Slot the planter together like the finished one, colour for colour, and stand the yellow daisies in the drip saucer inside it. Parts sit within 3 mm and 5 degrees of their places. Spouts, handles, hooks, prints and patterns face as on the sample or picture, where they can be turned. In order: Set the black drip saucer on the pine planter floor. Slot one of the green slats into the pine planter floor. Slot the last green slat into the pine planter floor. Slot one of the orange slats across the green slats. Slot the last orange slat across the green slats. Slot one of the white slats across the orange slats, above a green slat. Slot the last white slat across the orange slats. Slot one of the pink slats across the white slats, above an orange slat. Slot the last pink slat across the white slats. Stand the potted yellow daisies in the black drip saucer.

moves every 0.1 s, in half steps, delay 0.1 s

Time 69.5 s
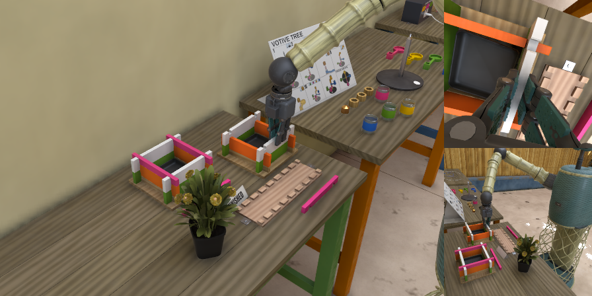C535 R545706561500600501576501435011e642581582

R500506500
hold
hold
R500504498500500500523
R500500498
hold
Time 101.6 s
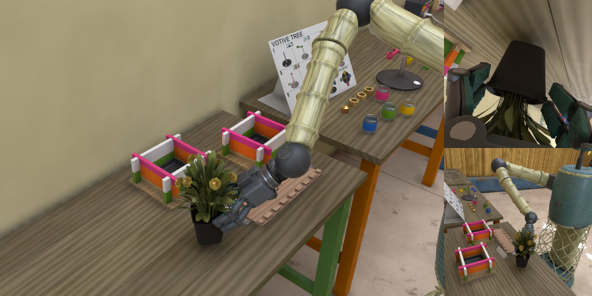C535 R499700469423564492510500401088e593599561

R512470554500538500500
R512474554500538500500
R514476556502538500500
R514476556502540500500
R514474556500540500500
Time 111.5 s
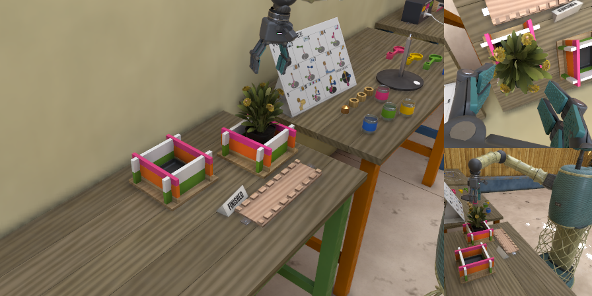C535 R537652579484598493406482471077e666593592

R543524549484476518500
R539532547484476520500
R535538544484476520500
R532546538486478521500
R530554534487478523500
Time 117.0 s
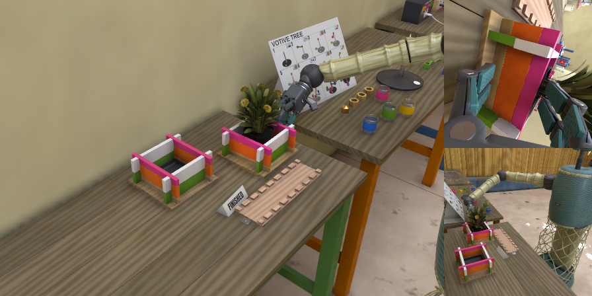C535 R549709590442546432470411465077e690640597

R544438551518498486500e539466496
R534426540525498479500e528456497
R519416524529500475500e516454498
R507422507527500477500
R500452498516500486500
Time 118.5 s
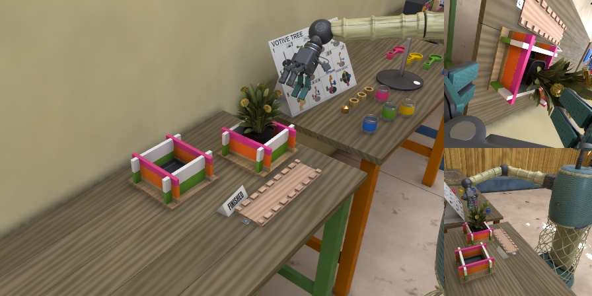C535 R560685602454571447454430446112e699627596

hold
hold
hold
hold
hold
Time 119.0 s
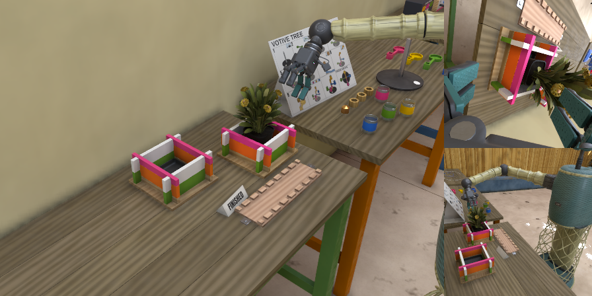C535 R560686602454571447454430446112e699627596

hold
hold
hold
hold
hold
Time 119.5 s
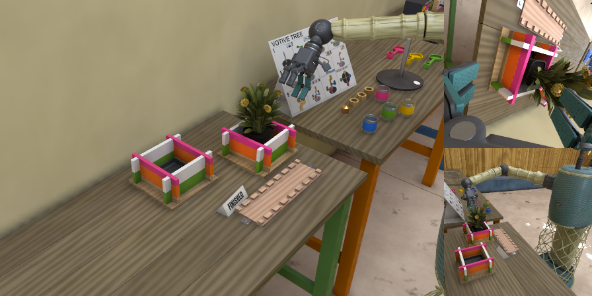C535 R560686602454571447454430446112e699627596

hold
hold
hold
hold
hold
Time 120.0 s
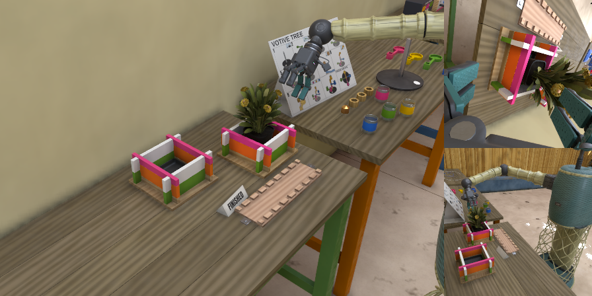C535 R560686602454571447454430446112e699627596

done
